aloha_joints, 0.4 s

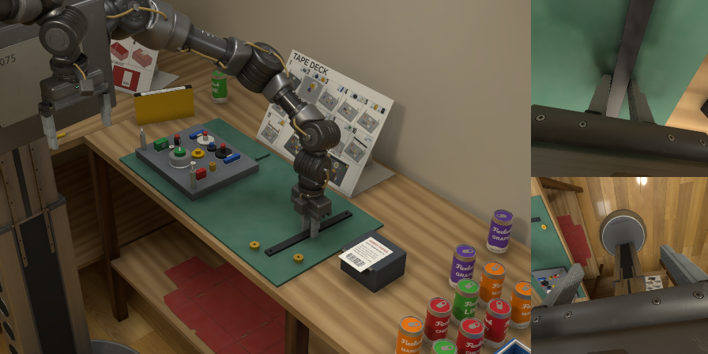R joints 130 7 -86 128 -69 35 -141, 316 -30 534, 0 0 -100, 0 -100 0, 110. L joints 31 56 -54 66 -61 -19 -12, 410 543 22, 0 0 -100, 99 -12 0, 26. Torso joints 927. Base. Camera 1506 -687 1335, -59 57 -57, 70 72 0
[0.533, 0.971, -0.950, 1.152, -1.069, -0.336, -0.209, 0.23, 2.262, 0.114, -1.508, 2.229, -1.206, 0.612, -2.457, 1.00, 0.927, 0.000, 0.000, 0.000]

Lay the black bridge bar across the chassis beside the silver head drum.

[0.518, 1.000, -0.934, 1.218, -1.089, -0.346, -0.153, 0.00, 2.262, 0.114, -1.507, 2.230, -1.205, 0.612, -2.455, 1.00, 0.927, 0.000, 0.000, 0.000]
